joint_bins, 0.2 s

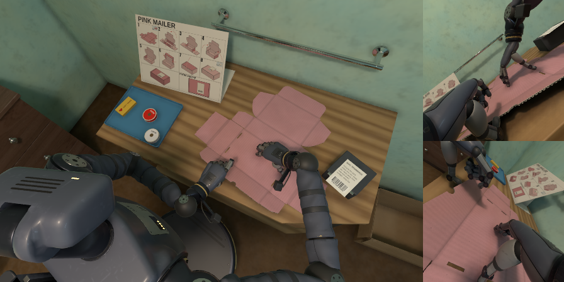R joints 51 42 -61 90 89 -60 -52, 531 -132 13, 8 3 -100, 11 99 4, 96, tips 15 -14 121, 21 106 124, 2 109 125, -13 107 122, -28 104 102. L joints 23 15 -82 120 -46 -94 73, 402 -30 40, 57 -1 -82, -82 2 -57, 30, tips 15 -16 107, 16 -78 107, 6 -43 74, -10 -40 66, -21 -39 60. Torso joints 626. Base. Camera 202 -248 945, 26 35 -90, 61 -78 -12

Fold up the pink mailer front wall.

128 128 128 127 128 128 128 255 128 128 128 128 128 128 128 128 128 128 128 128 128 128 128 136 124 141 130 154 124 117 73 128 128 128 128 128 128 128 128 128 128 128 128 128 128 128 128 128 128 128
